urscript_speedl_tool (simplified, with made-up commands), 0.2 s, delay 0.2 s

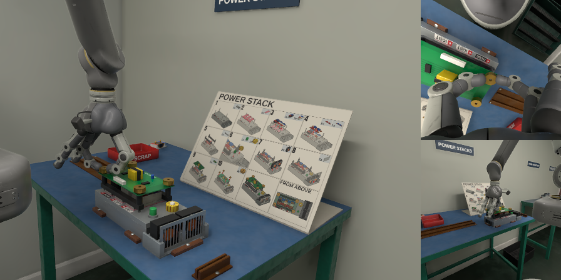R -249 290 802, 0 100 0, -93 0 37, 17, tips 0 -22 157, 30 119 162, 0 19 159, -30 118 163. Base. Camera 391, 1 24 97, 100 -6 0

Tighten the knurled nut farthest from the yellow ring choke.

speedl(in_tool([-0.001, 0.001, 0.001, -0.02, 0.01, 1.14]), a=5)
rq_move(253)
set_thumb([0.000, 0.000, 0.000])
set_index([0.000, -0.024, 0.013])
set_middle([0.000, 0.000, 0.000])
set_ring([0.000, -0.007, 0.005])
set_base([0.000, 0.000, 0.00])
